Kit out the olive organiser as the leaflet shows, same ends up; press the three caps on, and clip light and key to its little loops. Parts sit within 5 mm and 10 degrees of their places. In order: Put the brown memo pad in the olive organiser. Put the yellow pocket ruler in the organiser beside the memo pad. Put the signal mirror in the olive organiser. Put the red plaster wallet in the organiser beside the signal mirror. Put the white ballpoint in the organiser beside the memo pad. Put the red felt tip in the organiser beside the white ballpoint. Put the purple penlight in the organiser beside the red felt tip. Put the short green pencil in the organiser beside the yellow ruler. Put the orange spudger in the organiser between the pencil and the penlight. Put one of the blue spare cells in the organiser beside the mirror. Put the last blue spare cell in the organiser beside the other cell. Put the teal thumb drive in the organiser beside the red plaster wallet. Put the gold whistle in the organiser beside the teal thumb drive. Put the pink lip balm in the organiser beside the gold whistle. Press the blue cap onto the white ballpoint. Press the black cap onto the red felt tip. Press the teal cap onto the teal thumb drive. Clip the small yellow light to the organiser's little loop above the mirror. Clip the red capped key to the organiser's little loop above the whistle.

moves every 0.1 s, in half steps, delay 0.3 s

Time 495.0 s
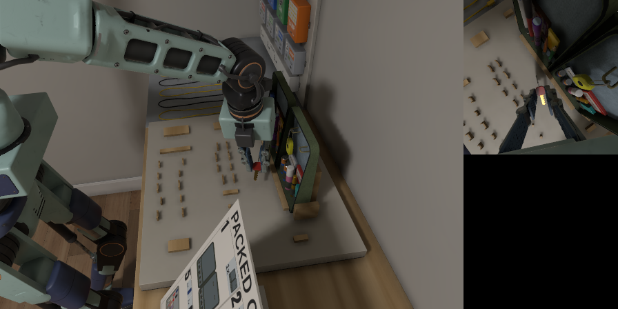C543 R511635380519595524595489470021e430530325

R505486479533534467500
R508488479534532465500
R510488478534532465500e482482505
R513490478532532464500e496502495
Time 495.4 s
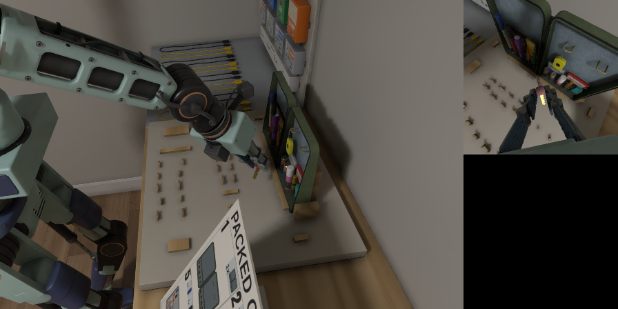C543 R511631376545583534581479445021e418524319

R517492475531532463500e506530477
R516490477532532464500e509556462
R517488480534532462500e512576452
R518484481532532464500
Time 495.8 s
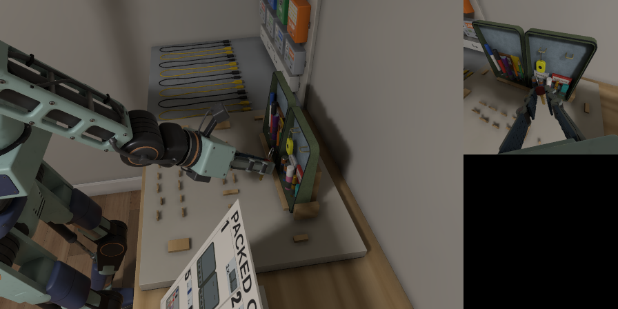C543 R513629372572557538558478422021e413521318

R518482481532532464500
R518476485529530466500
R517472490523528470500
R516476494516518477500
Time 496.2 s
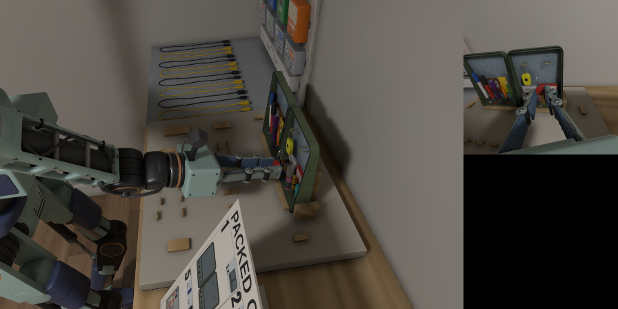C543 R517626367592527528532487406021e415537309

R514484498511508484500
R507492500507500490500
R504496501
R503498500500500497500
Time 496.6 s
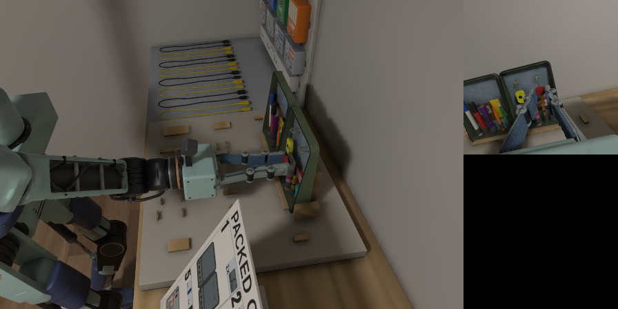C543 R521621365599504515515498401021e418555303

hold
hold
hold
hold
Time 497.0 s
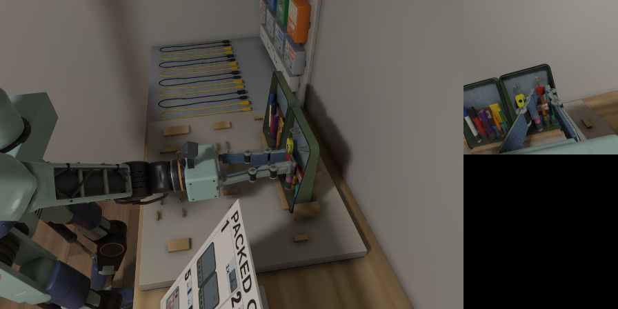C543 R522620365599500515515499401021e418559302

R510502502
R518502505502500501500
R523502506
R519502504
R515506503
